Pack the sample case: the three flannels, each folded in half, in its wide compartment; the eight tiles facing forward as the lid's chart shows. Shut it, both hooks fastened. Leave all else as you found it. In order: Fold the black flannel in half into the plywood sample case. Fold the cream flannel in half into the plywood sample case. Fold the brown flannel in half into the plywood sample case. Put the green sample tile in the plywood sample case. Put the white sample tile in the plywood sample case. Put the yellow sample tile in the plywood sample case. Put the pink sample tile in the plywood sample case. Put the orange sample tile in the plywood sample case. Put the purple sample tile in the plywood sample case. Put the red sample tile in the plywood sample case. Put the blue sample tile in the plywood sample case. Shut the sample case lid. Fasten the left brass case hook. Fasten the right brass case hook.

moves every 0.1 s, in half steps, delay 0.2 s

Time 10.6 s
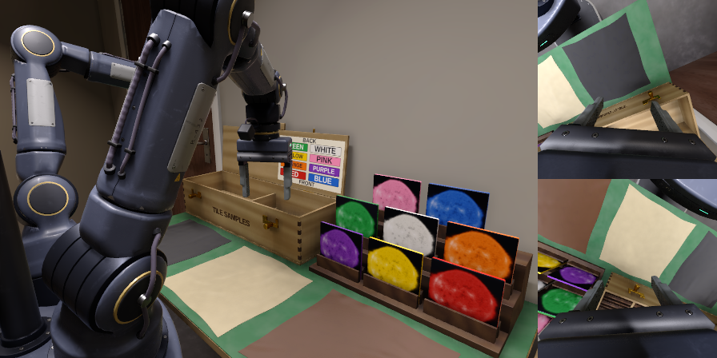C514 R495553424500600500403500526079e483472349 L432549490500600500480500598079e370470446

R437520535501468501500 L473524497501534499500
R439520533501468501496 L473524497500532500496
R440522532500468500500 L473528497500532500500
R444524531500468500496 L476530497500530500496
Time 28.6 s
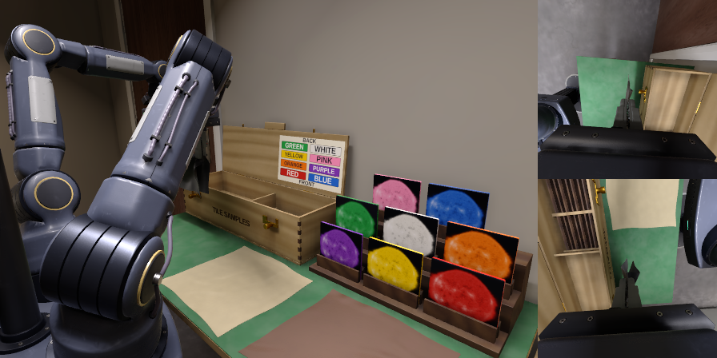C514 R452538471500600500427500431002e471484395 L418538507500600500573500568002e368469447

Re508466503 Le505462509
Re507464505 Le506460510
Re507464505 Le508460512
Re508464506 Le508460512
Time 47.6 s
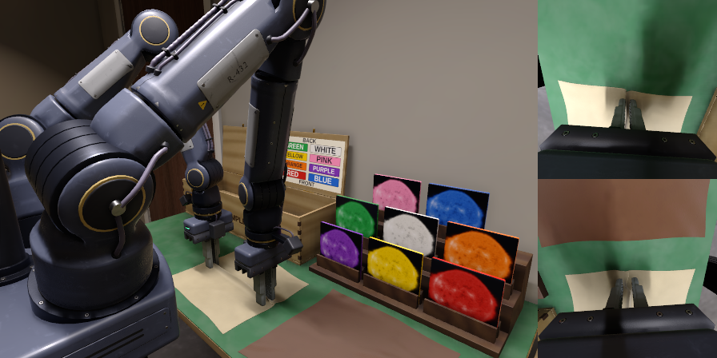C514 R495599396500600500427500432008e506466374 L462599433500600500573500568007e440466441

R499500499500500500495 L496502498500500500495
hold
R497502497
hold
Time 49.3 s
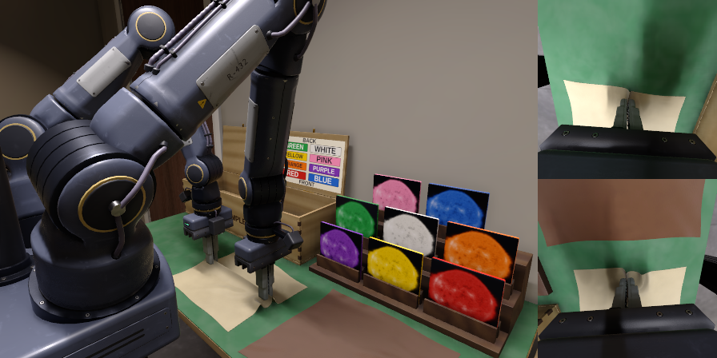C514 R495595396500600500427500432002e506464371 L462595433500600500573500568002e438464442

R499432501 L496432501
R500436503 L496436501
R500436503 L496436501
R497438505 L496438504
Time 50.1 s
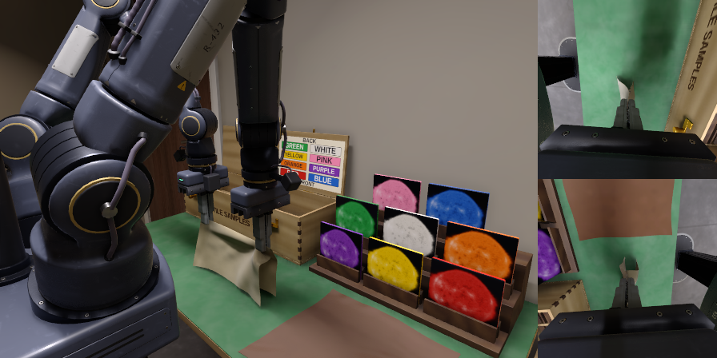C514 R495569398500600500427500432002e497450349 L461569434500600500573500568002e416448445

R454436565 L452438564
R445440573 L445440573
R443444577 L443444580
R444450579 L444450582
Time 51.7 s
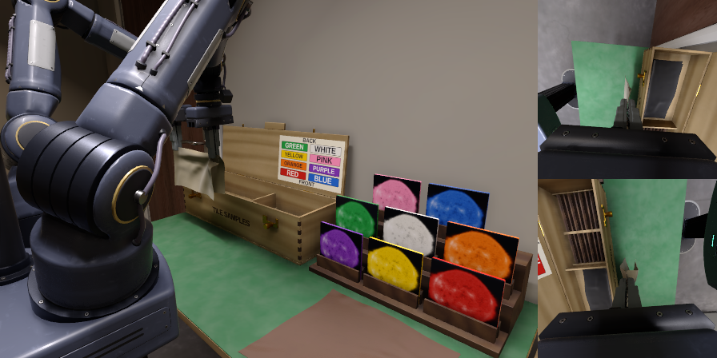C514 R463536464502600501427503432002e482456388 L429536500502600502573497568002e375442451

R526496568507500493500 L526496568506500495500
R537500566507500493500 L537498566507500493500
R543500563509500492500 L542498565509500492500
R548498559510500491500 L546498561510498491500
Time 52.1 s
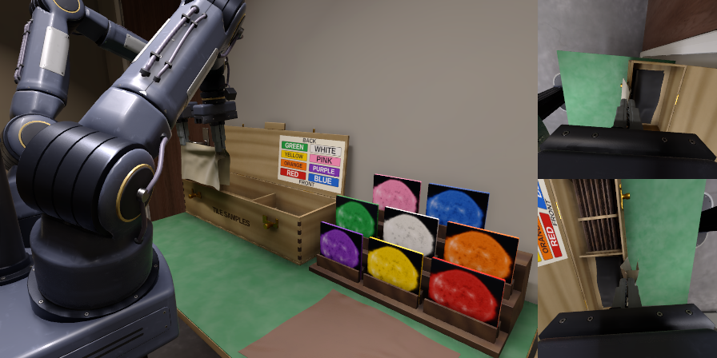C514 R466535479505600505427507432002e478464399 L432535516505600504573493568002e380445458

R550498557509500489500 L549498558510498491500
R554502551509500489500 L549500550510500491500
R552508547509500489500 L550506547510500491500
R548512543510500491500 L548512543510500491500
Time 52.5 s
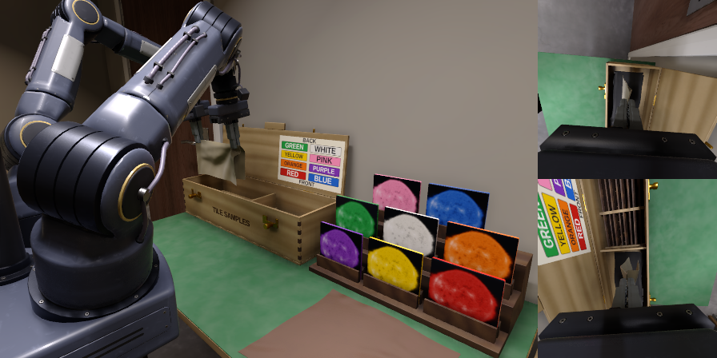C514 R476535492511599510428515432002e475471407 L442535528511599510572485568002e386450465

R546518540509500492500 L546516540508500491500
R541522534509500492500 L538520533506500492500
R532524527506500492500 L530524527507500493500
R526528520505500493500 L524530521507500493500
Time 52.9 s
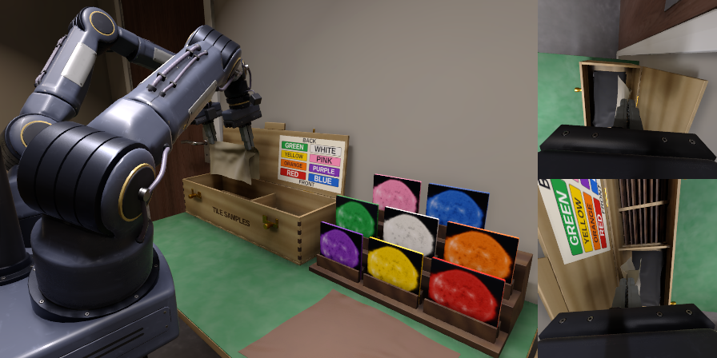C514 R485538501517597516429523433002e474480412 L451538538517597516571477566002e392456470

R520536517506500495500 L522536518506500495500
R519546512506500495500 L518544514504500496500
R515548508504500496500 L514546509
R508540503 L507540505503500497500
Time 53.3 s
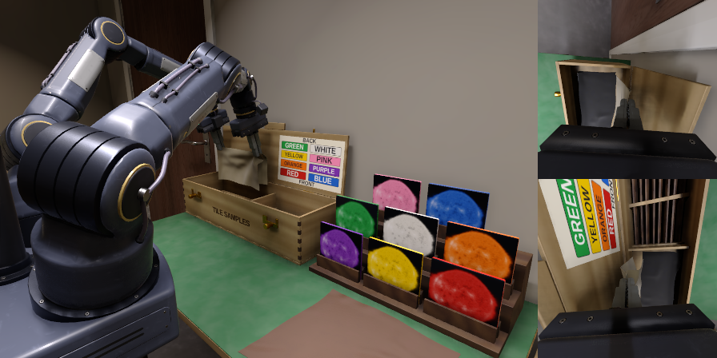C514 R490545506521596520430529434002e473486416 L457545543521596519570471565002e396460475

R504528502 L504528502
R500516497501500499500 L500514497
L500504497
hold
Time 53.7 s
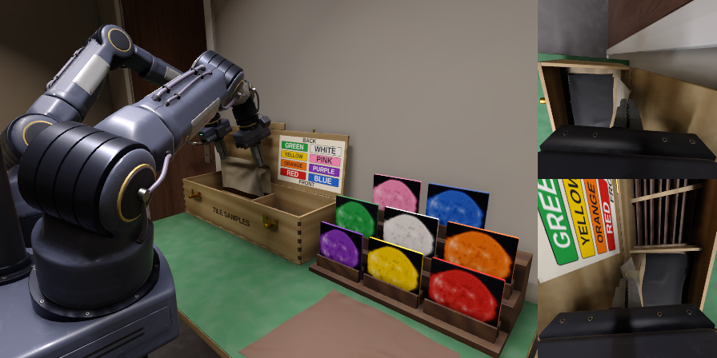C514 R492553508522595521431530435002e474490417 L458553544523595521570470565002e398464477

hold
hold
hold
R500498494
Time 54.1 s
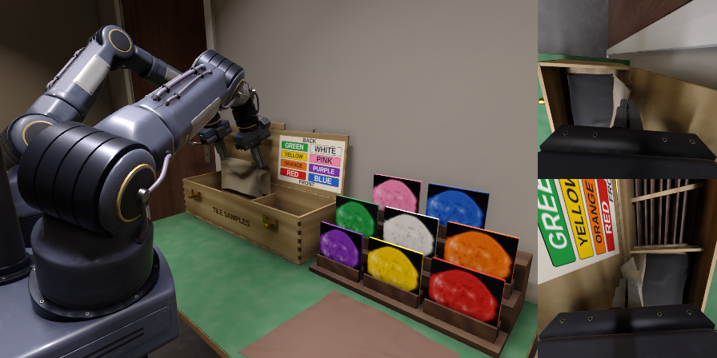C514 R492553508523595521431531435002e474490417 L458553544522595521570470565002e398464478

R502498493 L500496494
hold
hold
L499498499
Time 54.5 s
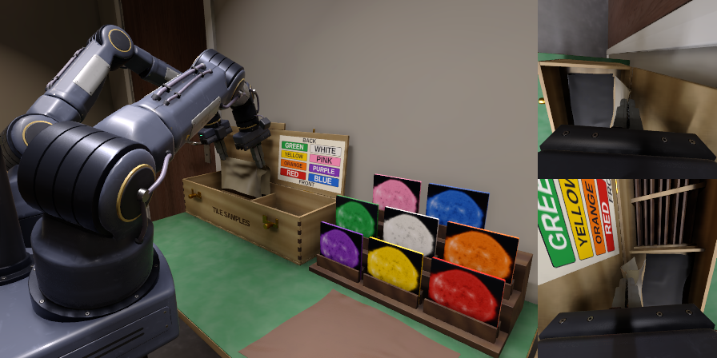C514 R492553507523595521431531435002e475489416 L458553544523595521570469565002e398464477

hold
hold
hold
hold
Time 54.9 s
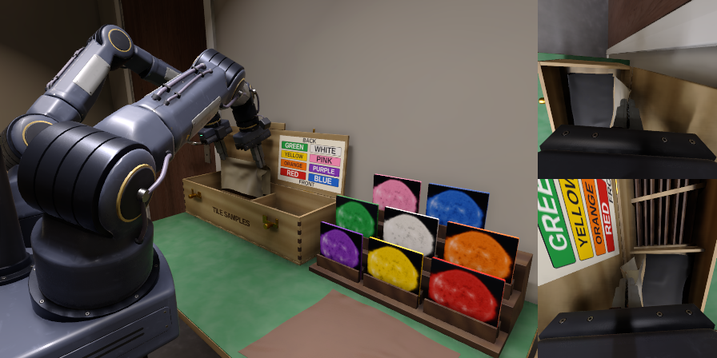C514 R492553507523595521431531435002e475489416 L458553544523595521570470565002e398464477

hold
hold
hold
R499506496499500501500 L499506496
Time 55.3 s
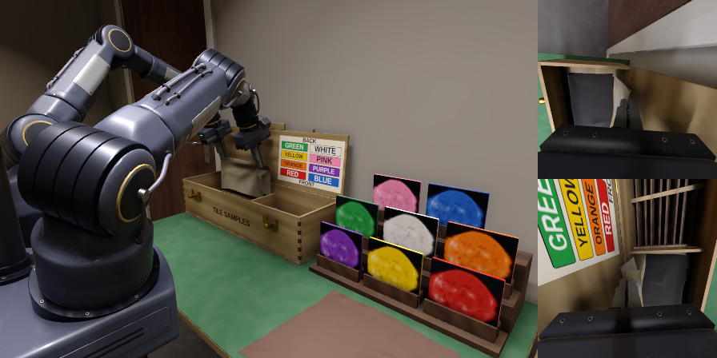C514 R492553507523595521431531435002e475489416 L458553544523595521570470565002e398464477

R496514493 L496514493500500503500
R494524490497500503500e508518503 L492524491498500504500
R491528487496502504500 L489528488496500504500
R487532482494500505500 L487530485494500505500
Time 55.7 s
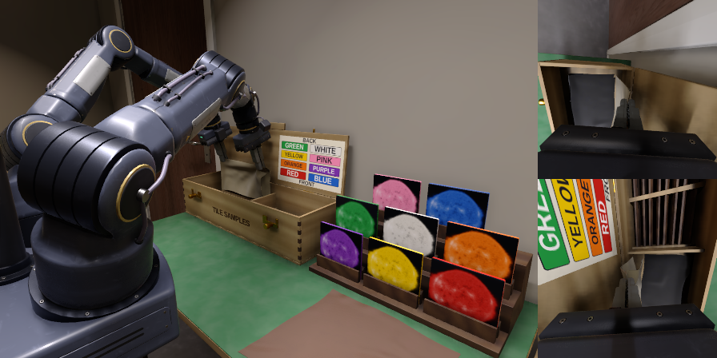C514 R492555507522595520431530435002e475490417 L458555543521596520570470565002e398465478

R483528481494500505500 L484528482495500507500
R482526476495500507500 L480526478495500507500
R479524476494500508500 L479524476494500508500
R479524476494500508500 L477524477493500507500e510504502
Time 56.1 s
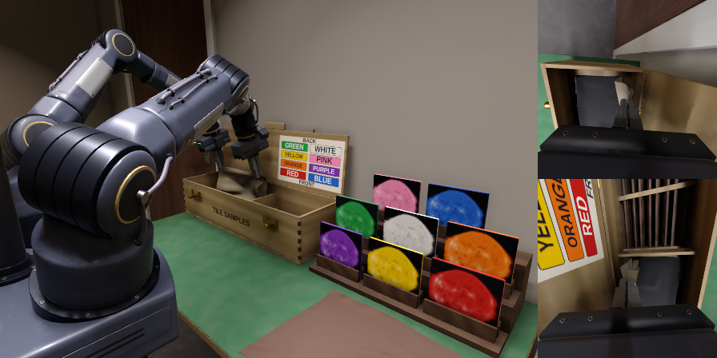C514 R489562504518597516429524434002e476492417 L455562541518597517571476566002e399466479

R479526476493500507500 L479526479494500508500e510506502
R480526478494500505500 L479526479495500507500e507506505
R480526478493500507500 L479526479495500507500
R480526478494500508500 L480524480494500505500
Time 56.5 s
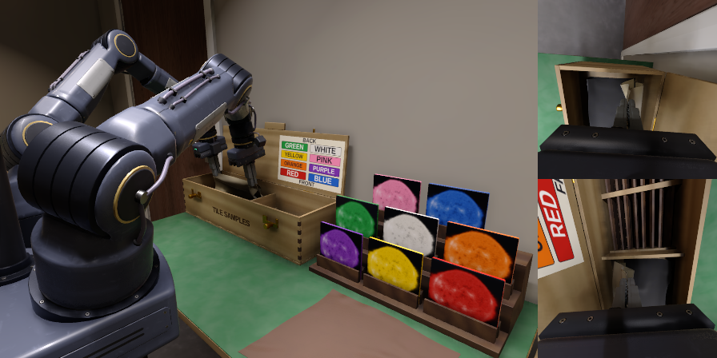C514 R485567500513598512428518433002e478492416 L451567536513598512572482567002e400467479

R482528476493500507500 L479526479493500507500
R481526479494500505500 L480526478494500508500
R480526478493500507500 L480526478494500508500
R480526478494500508500 L481526479494500508500
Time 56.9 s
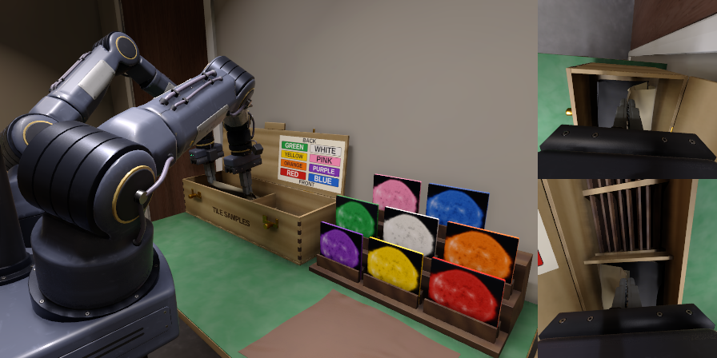C514 R481573496509599507428511432002e479493416 L447573533509599507573489568002e400468480

R480526478494500508500 L480526480493500507500
R480528478494500505500 L480526480494500505500
R481526479494500505500 L480524480495500507500
R486520481496500504500 L484520482497500505500
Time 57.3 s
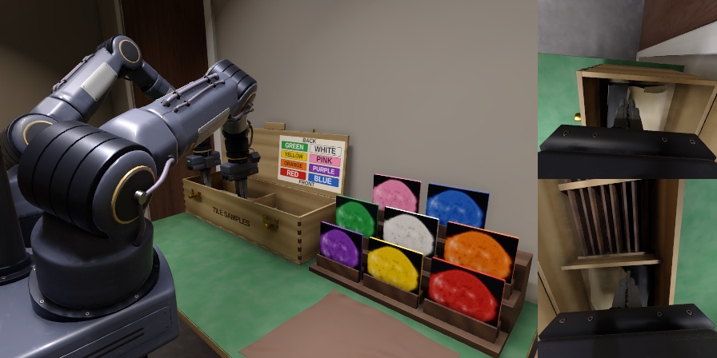C514 R477579492503600503427505432002e480494416 L443579529503600503573496568002e401470481

R491512487496500504500 L490514485497500505500
R495506491 L493506493
hold
hold
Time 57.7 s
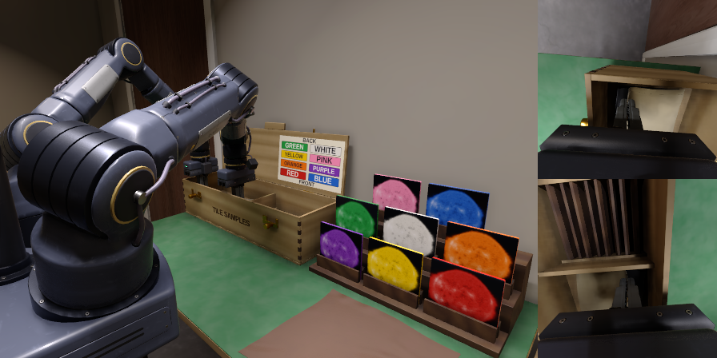C514 R474583490500600499427500432002e480496417 L440583526500600500573500568002e402471482

hold
R500498497501500501510 L499496499500500500510
R500498497501500501505 L499498499500500500505
R500498497500500500508 L499498499500500500508
L500498497
hold
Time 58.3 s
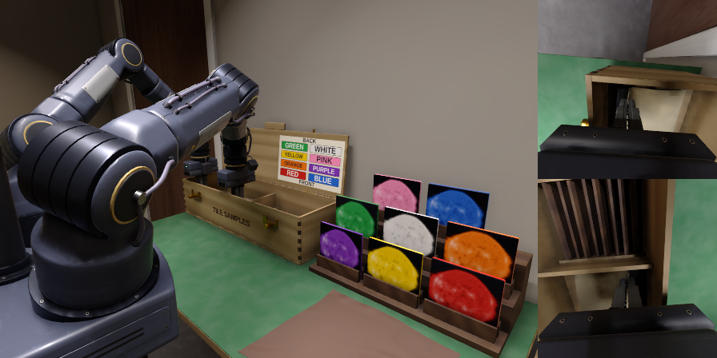C514 R474583490500600500427500432011e481496416 L439583526500600500573500568005e402471482

hold
R500498497500500500504 L500498497501500499504
L500498497
hold
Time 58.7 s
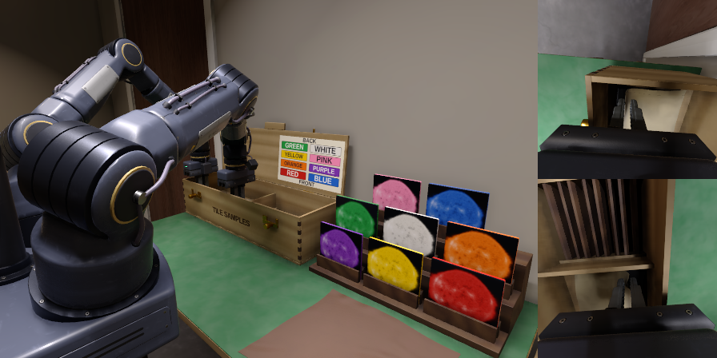C514 R474583490500600500427500431010e481496417 L440583526500600500573500568010e402471482

hold
R496494493 L498492494
R494486490 L495486491
R492470491 L492472491
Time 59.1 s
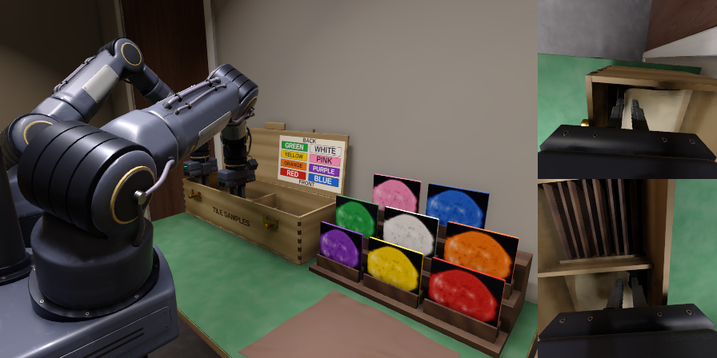C514 R474583490500600499427500431014e481496417 L440583526500600500573500568014e401471482

R493456493 L492458491
R495440494 L496438493
R498426494 L498426491
R495424488 L495424488
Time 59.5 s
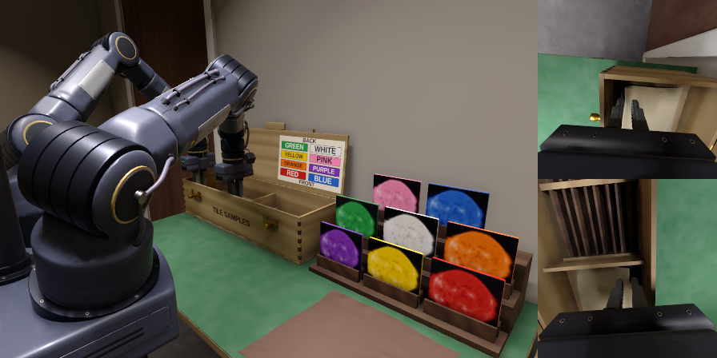C514 R472577488500600500427500431014e481492415 L438577525500600500573500568014e399468480

R491432481 L490432482
R487446477 L490446480
R489464478 L490462480
R494482487 L494482487
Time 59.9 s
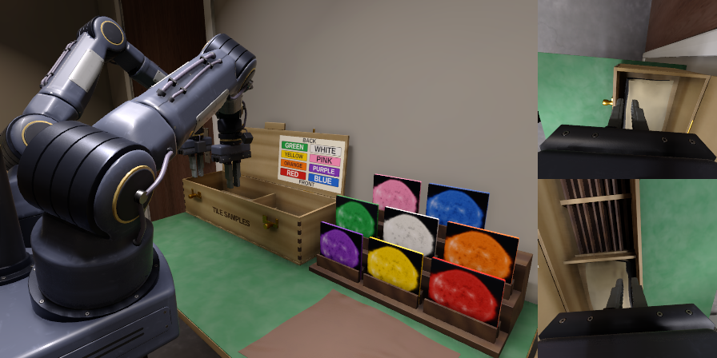C514 R471562486500600500427500432014e480484412 L437562523500600500573499568014e395460474

hold
hold
hold
R502500472500500500503e518490484 L502498472500500500503
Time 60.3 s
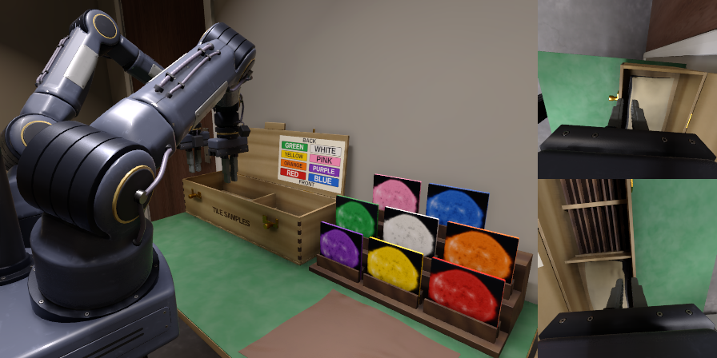C514 R470559484500600500427500431014e481479409 L436559521500600500573500568014e392457471

R503500446500500500506 L502498445500500500506
R506498414 L506498414
R509498399501502501509 L509498399500500500510
R511500389 L511500389
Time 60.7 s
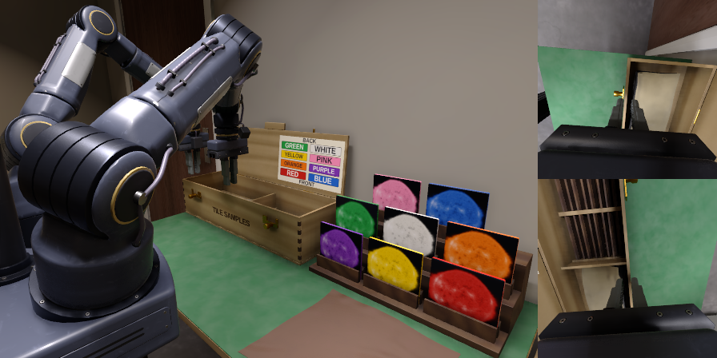C514 R470559478500600500427500431019e483477406 L436559514500600500573500568020e392455469

R514502389500500500503 L512502390500500500503
R516502392 L515502393
R522504395499500499503 L520504394
R529504400 L527502398
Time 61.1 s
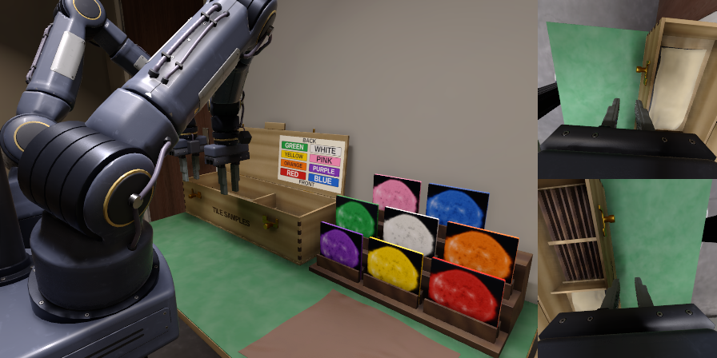C514 R472560456500600500427500432026e490465392 L438560493500600500573500568027e390449461

R533504404499500501503 L535504404499500501505
R541504407 L542504409
R548504409 L548506409500500500503e544496474
R553506410 L553506410e550498472
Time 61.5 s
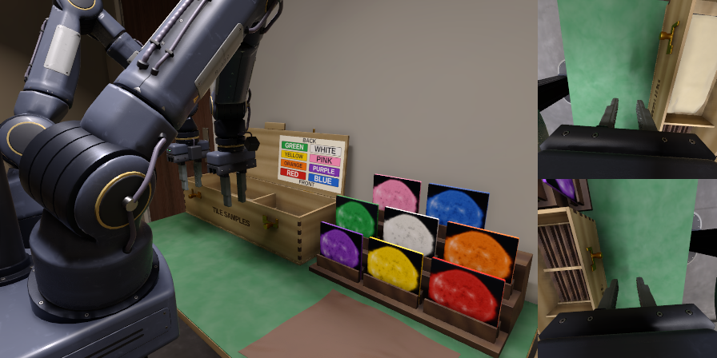C514 R478561437500600500427500432032e494457377 L444561473500600500573500568032e392445455

R556506410500500500505 L558506408e555502472
R561508409 L562508410e561506472
R565510405 L565510407499500499505
R567512403 L566512406
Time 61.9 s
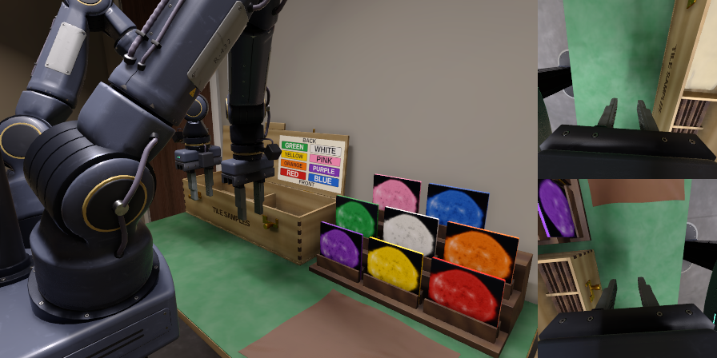C514 R490562418500600500427500432037e497453362 L456562455500600500573500568035e402445450

R568514405499500499505 L568512405
R568514408 L569514406500500500500
R569516406 L569516406500500500504
R566516409 L568518410
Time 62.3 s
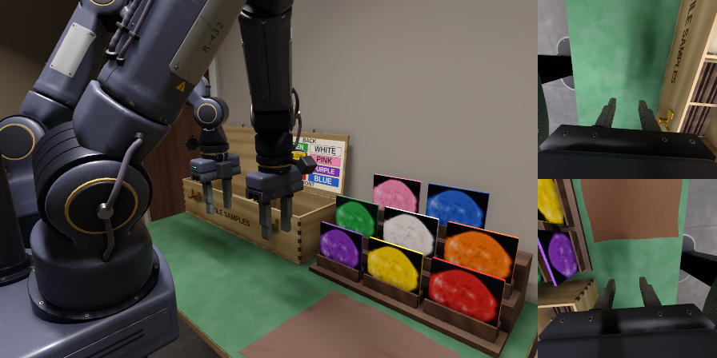C514 R504565399500600500427500432042e498450346 L470565435500600500573500568040e416447442

R568518410500500500504 L568518410
R566518415 L566518415
R564520416 L566520417499500499503
R558520421e512516462 L560522423
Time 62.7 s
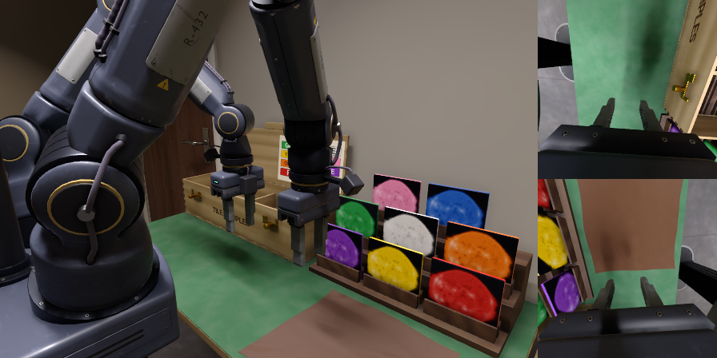C514 R518569380500600500427500432046e497450335 L484569417499600500573500568044e430453432

R555522424 L557524425
R551522431 L549524432
R546524438499500499503 L546524438
R539526444 L540524446
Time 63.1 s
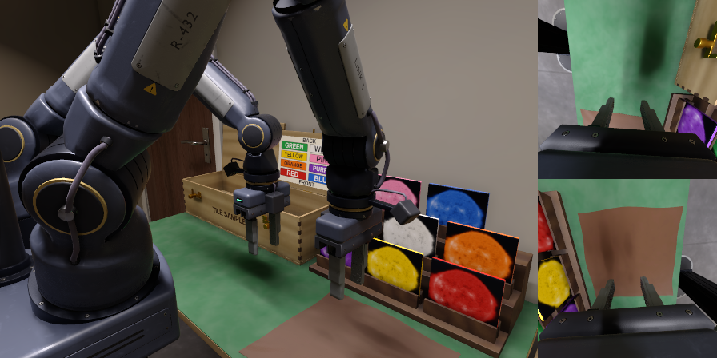C514 R530574364500600500427500432046e499453327 L497574401499600500573500568047e441461422

R534528448 L536528450
R531532454 L531534454
R528536459501500499503 L527538458
R524544460 L525544462
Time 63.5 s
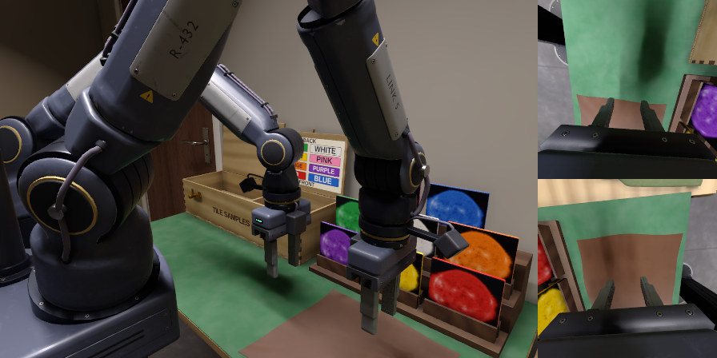C514 R539580352500600500427500432049e503457323 L505580390499600500573500568047e448470414

R522550464 L522550464
R519554470499500499500 L519554470
R516554473 L516554473
R511544479 L511544479
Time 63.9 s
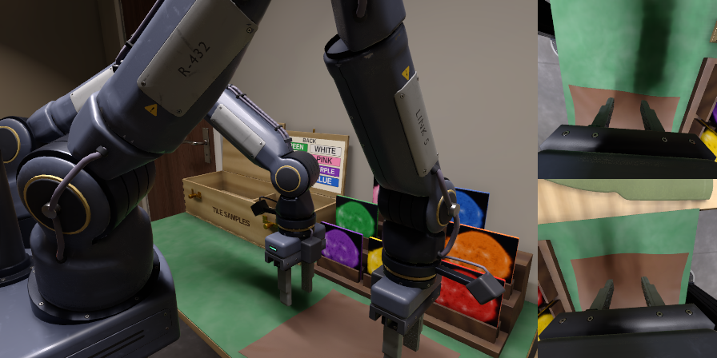C514 R544590345500600501427500432049e508464320 L510589382500600500573500568047e454480408

R506530486 L506532486
R502514493 L502516493
hold
hold
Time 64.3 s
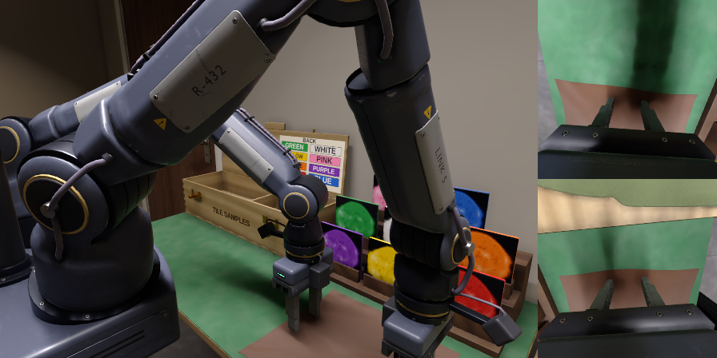C514 R547598341500600500427500432049e514471319 L513598378500600500573500568047e457489404

hold
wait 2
R496496504 L497498503
L496498504
R497498503
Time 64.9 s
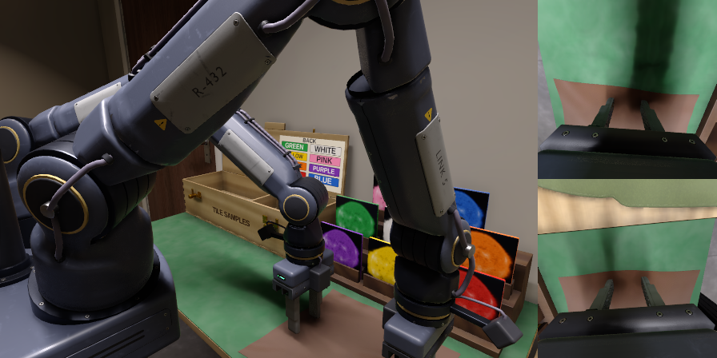C514 R547598341500600500427500432049e514471319 L513598378500600500573500568047e458490403

hold
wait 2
L497500500
R499500501 L497502500
R499502501 L499504501
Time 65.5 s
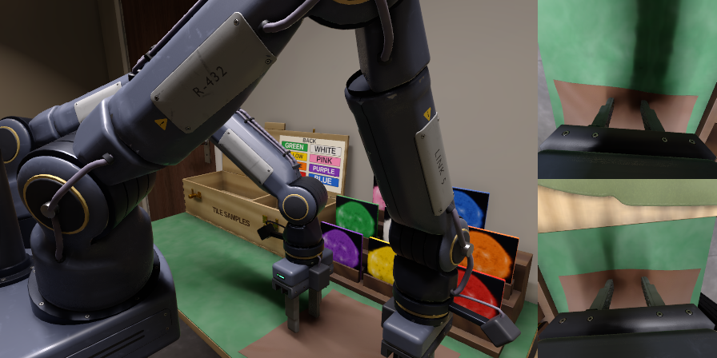C514 R547598341500600500427500432049e514471319 L513598378500600500573500568047e458489404

R497504500 L499504501
R497502500 L499504501
R497502500500500500497 L497504500
hold
R497502500500500500490 L497502500500500500490
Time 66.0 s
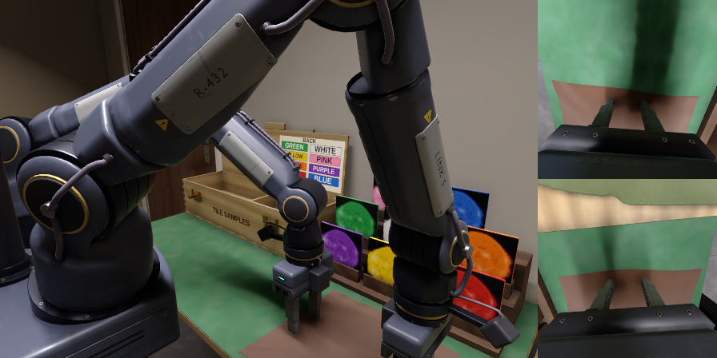C514 R547599341500600500427500432049e515472319 L513599378500600500573500568047e458490404

hold
hold
R497502500500500500497
hold
hold
